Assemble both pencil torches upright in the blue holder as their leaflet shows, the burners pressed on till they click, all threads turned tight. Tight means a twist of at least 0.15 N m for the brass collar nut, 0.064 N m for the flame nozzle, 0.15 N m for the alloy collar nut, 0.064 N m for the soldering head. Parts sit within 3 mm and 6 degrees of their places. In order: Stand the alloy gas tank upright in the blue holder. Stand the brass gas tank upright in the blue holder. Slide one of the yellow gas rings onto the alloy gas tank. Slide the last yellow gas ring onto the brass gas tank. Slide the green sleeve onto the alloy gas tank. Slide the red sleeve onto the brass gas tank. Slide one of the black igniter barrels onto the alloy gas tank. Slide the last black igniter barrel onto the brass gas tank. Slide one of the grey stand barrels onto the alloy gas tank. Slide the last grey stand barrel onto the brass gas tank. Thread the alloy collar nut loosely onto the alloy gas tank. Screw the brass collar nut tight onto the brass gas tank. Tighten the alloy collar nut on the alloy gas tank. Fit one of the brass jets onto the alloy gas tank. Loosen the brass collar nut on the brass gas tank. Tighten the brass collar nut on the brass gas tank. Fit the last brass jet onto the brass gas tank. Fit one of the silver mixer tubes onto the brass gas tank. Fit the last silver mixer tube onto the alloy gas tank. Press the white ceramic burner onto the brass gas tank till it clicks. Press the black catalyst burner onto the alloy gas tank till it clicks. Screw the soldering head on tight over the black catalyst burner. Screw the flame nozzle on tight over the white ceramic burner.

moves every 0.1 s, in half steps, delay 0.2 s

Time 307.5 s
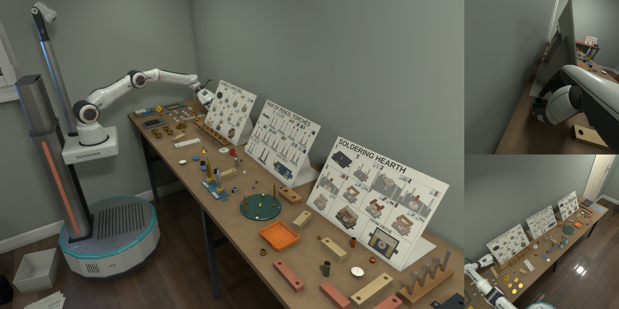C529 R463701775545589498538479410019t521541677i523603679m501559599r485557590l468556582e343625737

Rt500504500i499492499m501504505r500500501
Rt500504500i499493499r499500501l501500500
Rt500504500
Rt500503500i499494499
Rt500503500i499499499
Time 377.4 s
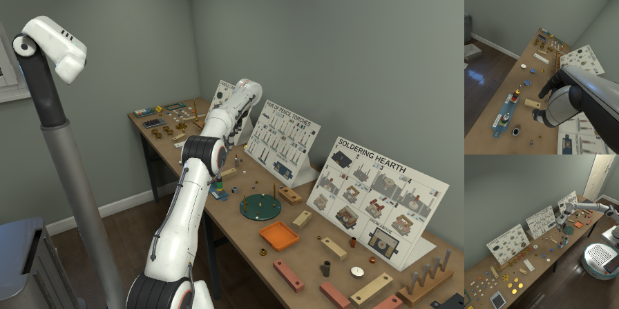C529 R481656559489599495462500593019t521538676i523595678m508562606r486557594l469556584e473601435

R499498496 B501496500
B503483500
B505469500
B505462499
B505467499
B503481500
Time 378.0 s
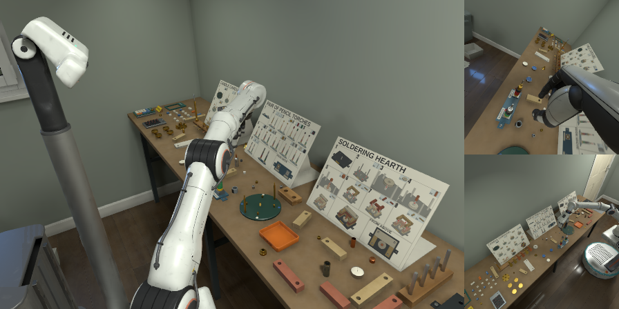C529 R487655548489599495462500593019t521538676i523595678m508562606r486557594l469556584e478600425

hold
hold
hold
hold
R502494493
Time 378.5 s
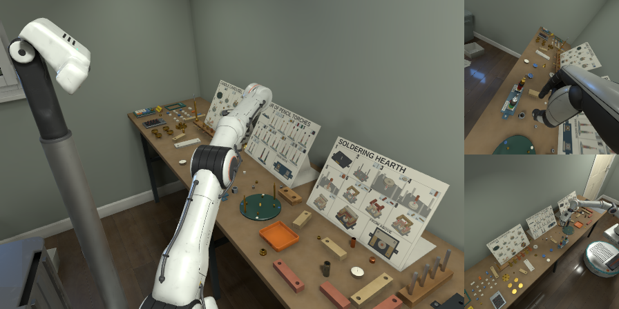C529 R488656545489599495462501593019t521538676i523595678m508562606r486557594l469556584e480601421

hold
hold
R499500496
R500518498500498500500
R498540499
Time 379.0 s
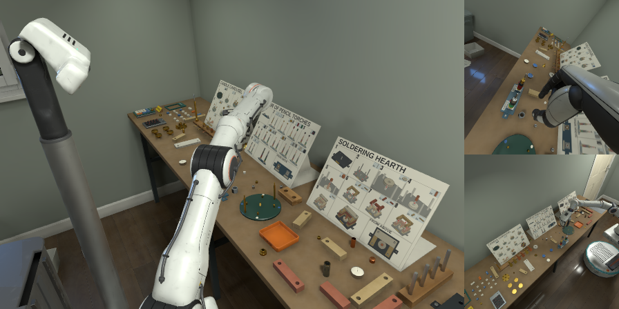C529 R489656544489599495462500593019t521538676i523595678m508562606r486557594l469556584e480601421

R496566501500496500500
R496582501502494500500
R498598500502492500500
R498602500500492500500
R498596500500494500500
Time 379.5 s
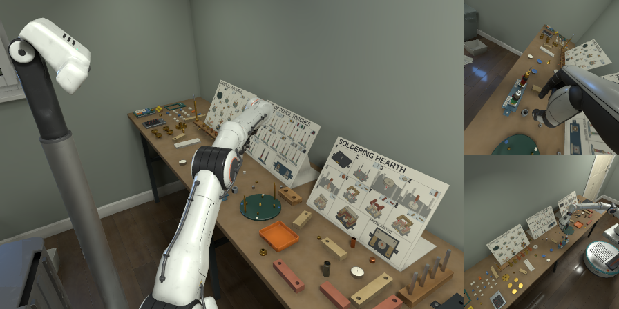C529 R488675545489599495457500591019t521538676i523595678m508562606r486557594l469556584e481604422

R498584500502496500500
R498560500
R498540499502498501500
R500516498
hold
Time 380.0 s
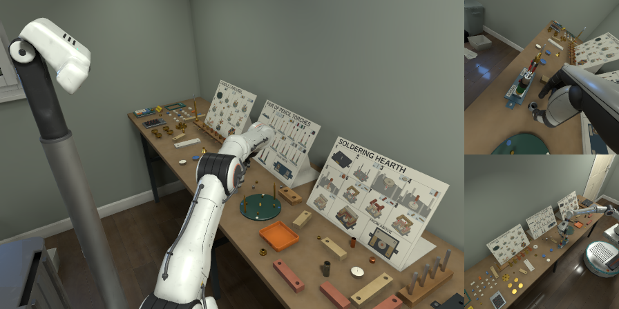C529 R488696546489599494454500589019t521538676i523595678m508562606r486557594l469556584e482610426

hold
hold
hold
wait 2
R493510498
R491522498500500498500
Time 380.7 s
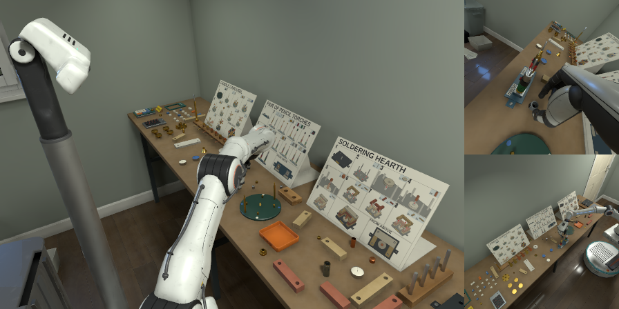C529 R488696546489599495454500589019t521538676i523595678m508562606r486557594l469556584e482610426

R493528498
R497522497
R499512496
R500502498
hold
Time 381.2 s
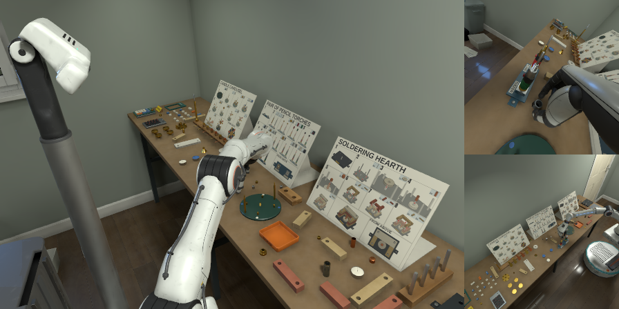C529 R487702545490599494454500589019t521538676i523595678m508562606r486557594l469556584e482611427

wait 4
Rt500504500i499496500
hold
Rt501504500i500495500
Rt500504500i500495500
Ri501495500
Rt500503500i501494500
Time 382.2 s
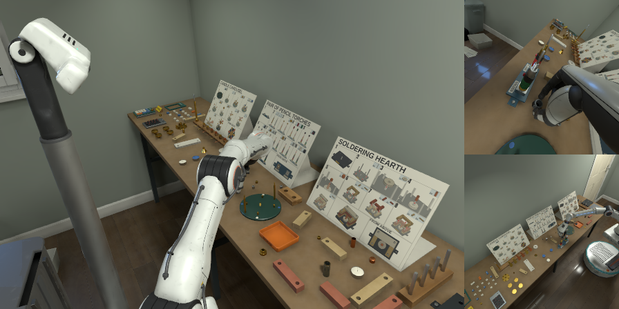C529 R487702546490599494454500589013t521542676i523591678m508562606r486557594l469556584e482612427

Rt500500501i500497500
Rt501503499i500496498m500500499r500500499
Rt501507498i500494498m500499495r500500496l501500496
Rt501508498i500494498l501501496
R500488498t501508498i500494498m501500495r500500496
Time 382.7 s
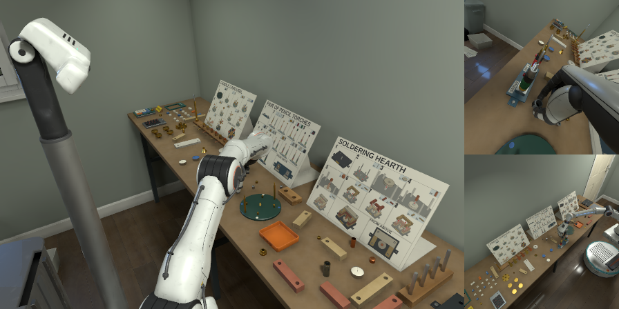C529 R487702546490599494454500589009t521544677i523586678m508562605r486557594l469556584e482612427

R500472498i500493498m501500495r500500496l501501496
R497448497r500500496
R497424497m500500496r500501496l501501497
R499404496t500507498m500500496r500501496l500501497
R499392496
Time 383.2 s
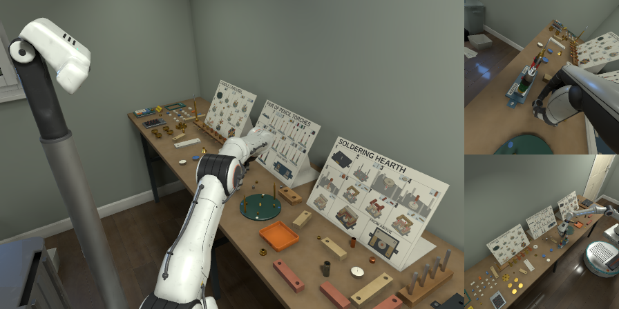C529 R487697545490599494454500589008t522545676i522586678m509562598r486557587l470557578e482610426

R493390496m500500496r499501496l500501497
R484394496498502500500m500500496r499501497l500501497
R469406493498506500500
R452418487500512500500m500501497r500502498
R440434484500512500500
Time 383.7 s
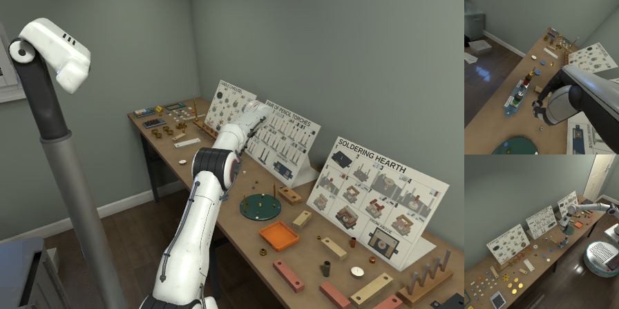C529 R485667545490599495455500589008t521545676i522586678m509562592r486558581l469559573e479602422

R441448486500512500500
R454472491500510500500m500501499r499502499
R467494492500506500500
R482516494
R495530497
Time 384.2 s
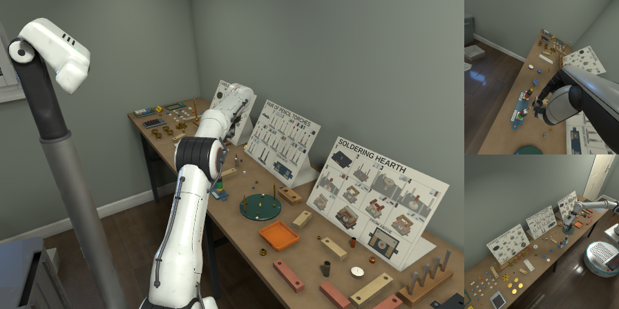C529 R471654543489599496465500594009t521545676i522586678m510564589r486561580l469559573e471591415

R500524498
R500510498500502502500
R499500496
hold
hold
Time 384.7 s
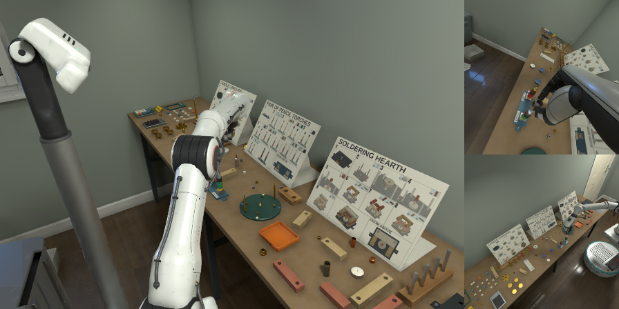C529 R470659543488599496466500594009t521545676i522586678m510564589r485561580l469559572e471590414

hold
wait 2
R505512497
R509528496498500500500
R507548496
R501556498
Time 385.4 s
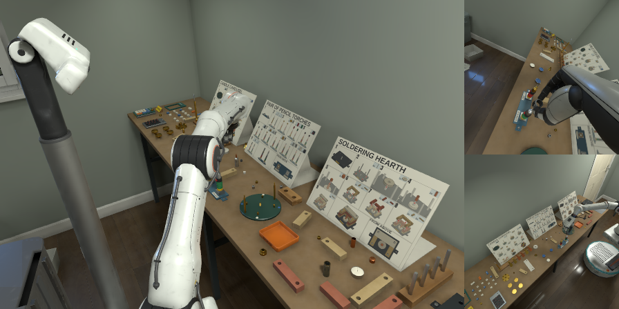C529 R471662542488599495466501594009t521545676i522586678m510564589r485561580l469559572e471591415

R500552498
R500540498
R499530496
R499526496
R500524498
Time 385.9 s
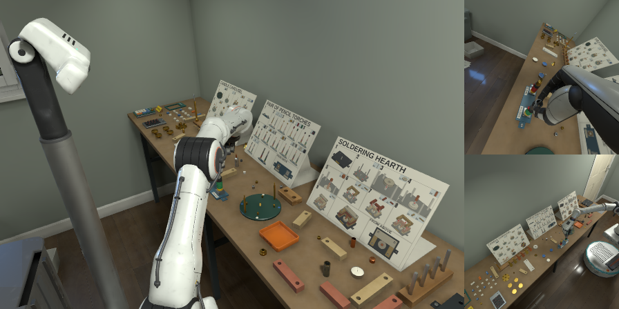C529 R471674542488599495466501594009t521545676i522586678m510564589r485561580l469559572e472593416

R500522498
R500514498
hold
hold
Rt499507498
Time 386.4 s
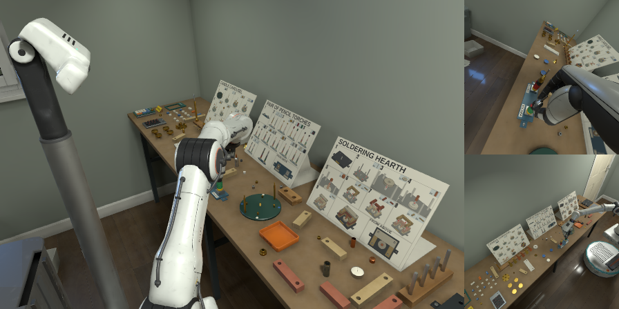C529 R471680542488599495466501594009t521545676i522586678m510564589r485561580l469559572e472594417

Rt499505499i501495499
Rt500502500i500498500
Rt501499500i500501500
Rt501499500i500501500
R500494498t501498500i500502500
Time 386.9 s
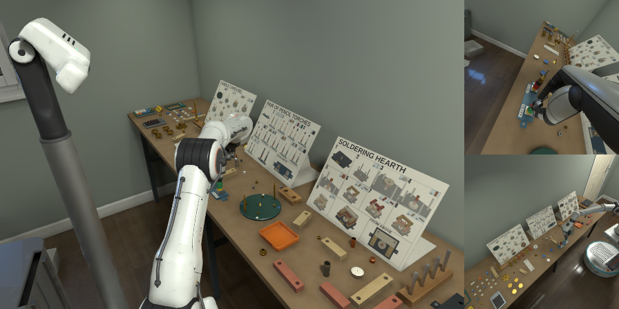C529 R471680542488599495466501594010t520544676i522587678m510564589r485561580l469559572e472594417

R499474496t500498500i499502500
R499448496t500495500i499506500m500499503r500499502l500499502
R500422498t500496500r500500505l500499504
R500410498m499498510r500497508l500498504
R501414496m499499506r500499505l501498508
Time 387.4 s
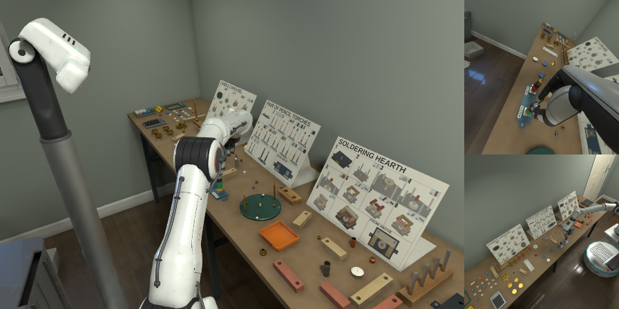C529 R471673542488599495466501594016t521540676i521592678m510563590r485560581l469559574e472592416

R504428493m500497507r501496506l501498506
R517450484500504500500m500500508r500497505l500501504
R533468473500508500500r500498505l501500503
R556480458500512500500
R574484443500516500500m500501502r500501502
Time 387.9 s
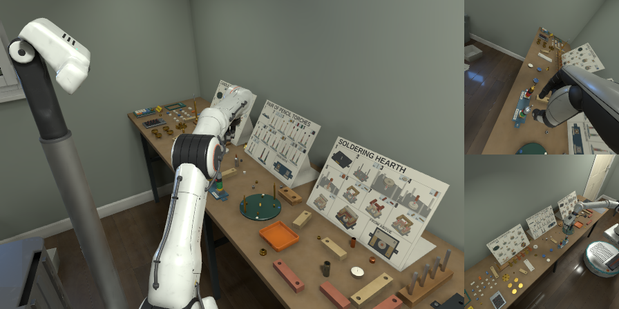C529 R475654539488599496469500595018t521539676i521595678m509561603r486556592l469557582e472588411

R587482433500520500500l500499501
R592482430498522500500l500499501
R592484430498520500500
R596484429498520499500
R596482429498522499500
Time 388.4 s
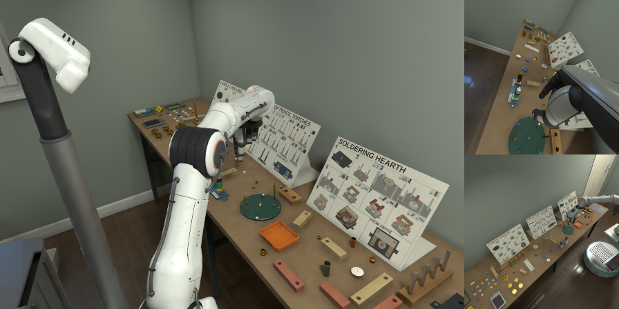C529 R499650522487599499487500599018t521539676i521595678m509561605r486557594l469555585e475577396

R594482430498522499500
R594484430498522499500
R594484430498520499500
R596482429498520499500
R595482427500522498500
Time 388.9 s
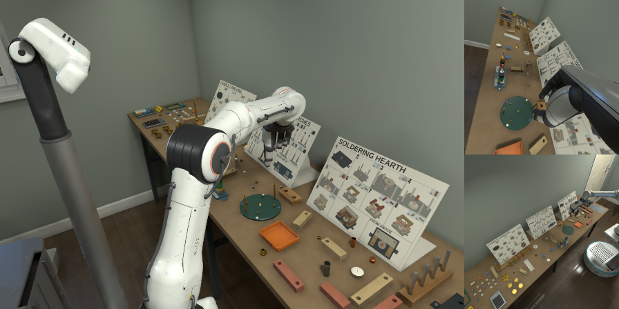C529 R525646504487599501508500600018t521539676i521595678m509561605r486557594l469555585e478572384

R593484428500522498500
R592486430498520499500
R594488432498522499500
R594490430498522499500
R592494430498520499500
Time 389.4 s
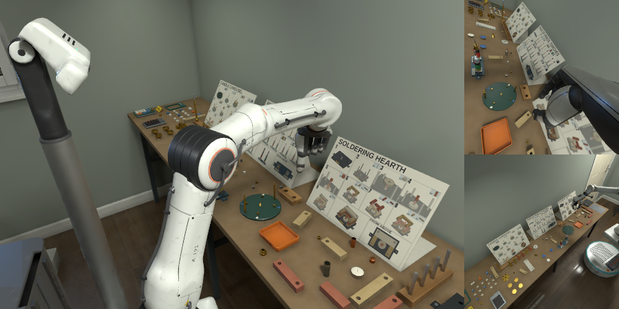C529 R551642484487599504529500596018t521539676i521595678m509561605r486557594l469555585e481570376

R592498430498522499500
R594502430500522498500
R596502429500522498500
R594506430500522498500
R594510430500522498500
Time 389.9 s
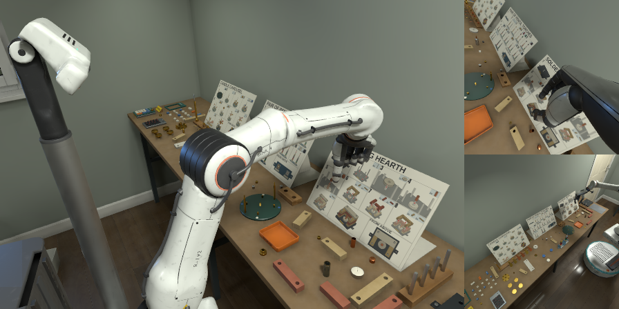C529 R577642466488599506548500588018t521539676i521595678m509561605r486557594l469555585e487571372

R592514430500522498500
R593516428498522499500
R593516428497522497500
R591516433499522496500
R591516433500522498500
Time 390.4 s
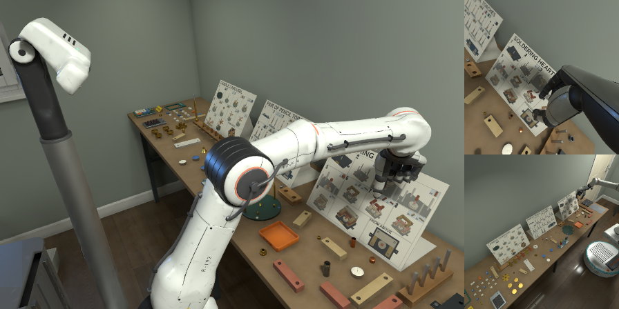C529 R603646446490599508565501576018t521539676i521595678m509561605r486557594l469555585e498576370

R592518432500520498500
R594518430500522498500
R592518430500522498500
R592516432499522496500
R591518434501522496500
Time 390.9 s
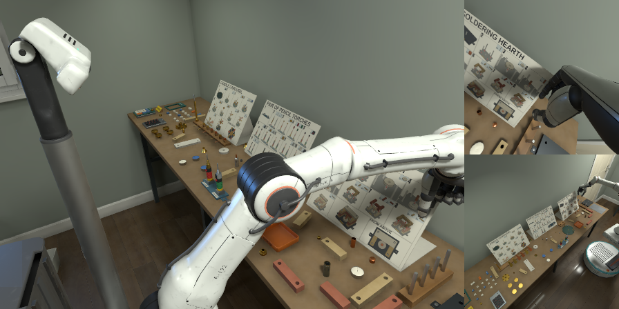C529 R629651428491599510579501561018t521539676i521595678m509561605r486557594l469555585e512585368

R591518433501522496500
R591522433500522498500
R581534443500518498500
R567548453499516496500
R549564465499512496500
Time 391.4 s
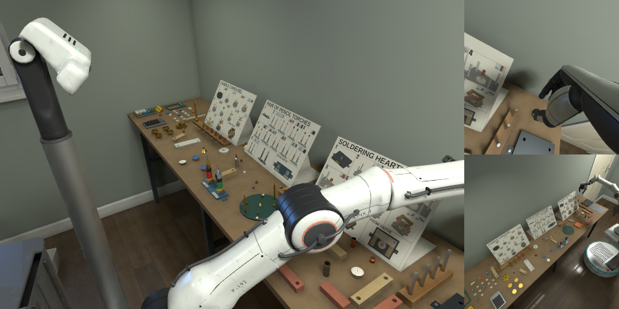C529 R654658410493599511589501545018t521539676i521595678m509561605r486557594l469555585e529602365

R534576477499508496500
R518588489500504498500
R507588496
R500590502
R499582502
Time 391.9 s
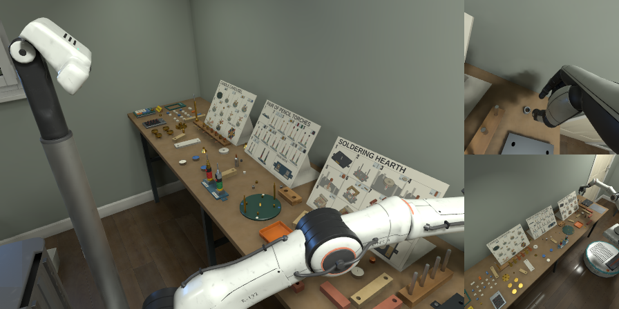C529 R662680403494599511592501539018t521539676i521595678m509561605r486557594l469555585e535612363

R497568503
R499546502
R499520502
hold
hold
